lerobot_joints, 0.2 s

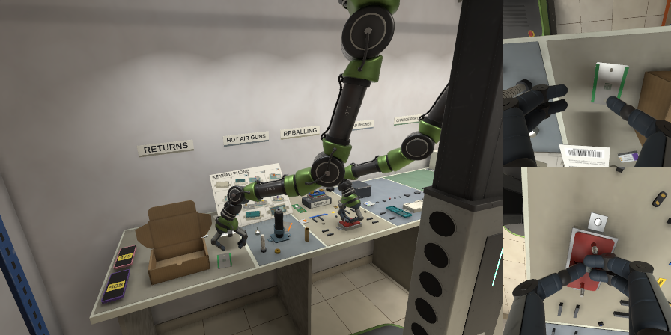R joints -37 16 50 8 -104 13, 369 15 806, 2 -1 -100, 91 41 2, 0, tips 0 -10 129, 12 5 130, -12 10 131. L joints 57 7 69 -23 -47 -139, 309 611 837, -1 -9 -100, 6 99 -9, 51, tips 0 35 131, 12 -34 133, -12 -34 133. Torso joints 813. Base. Camera -504 688 1411, 94 -21 -28, -24 -97 -7
{"right_j1.pos": -37.4, "right_j2.pos": 16.0, "right_j3.pos": 50.1, "right_j4.pos": 7.8, "right_j5.pos": -104.2, "right_j6.pos": 13.2, "right_grip.pos": 0, "right_thumb_x.pos": 0.0, "right_thumb_y.pos": -10.2, "right_thumb_z.pos": 129.1, "right_index_x.pos": 11.5, "right_index_y.pos": 4.7, "right_index_z.pos": 130.3, "right_middle_x.pos": -11.5, "right_middle_y.pos": 9.7, "right_middle_z.pos": 131.2, "left_j1.pos": 56.5, "left_j2.pos": 7.2, "left_j3.pos": 68.5, "left_j4.pos": -22.9, "left_j5.pos": -47.1, "left_j6.pos": -138.7, "left_grip.pos": 41, "left_thumb_x.pos": 0.0, "left_thumb_y.pos": 34.5, "left_thumb_z.pos": 131.5, "left_index_x.pos": 11.5, "left_index_y.pos": -33.8, "left_index_z.pos": 133.0, "left_middle_x.pos": -11.5, "left_middle_y.pos": -33.8, "left_middle_z.pos": 133.0, "t1.pos": 812.5, "forward.pos": 0.0, "left.pos": 0.0, "turn_left.pos": 0.0}

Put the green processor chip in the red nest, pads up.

{"right_j1.pos": -37.5, "right_j2.pos": 16.0, "right_j3.pos": 49.9, "right_j4.pos": 7.8, "right_j5.pos": -104.1, "right_j6.pos": 13.2, "right_grip.pos": 9, "right_thumb_x.pos": 0.0, "right_thumb_y.pos": -16.2, "right_thumb_z.pos": 129.2, "right_index_x.pos": 11.5, "right_index_y.pos": 14.7, "right_index_z.pos": 130.3, "right_middle_x.pos": -11.5, "right_middle_y.pos": 14.7, "right_middle_z.pos": 130.2, "left_j1.pos": 56.5, "left_j2.pos": 7.2, "left_j3.pos": 68.5, "left_j4.pos": -22.9, "left_j5.pos": -47.1, "left_j6.pos": -138.7, "left_grip.pos": 41, "left_thumb_x.pos": 0.0, "left_thumb_y.pos": 34.7, "left_thumb_z.pos": 131.8, "left_index_x.pos": 11.5, "left_index_y.pos": -33.8, "left_index_z.pos": 132.9, "left_middle_x.pos": -11.5, "left_middle_y.pos": -33.8, "left_middle_z.pos": 132.9, "t1.pos": 812.5, "forward.pos": 0.0, "left.pos": 0.0, "turn_left.pos": 0.0}
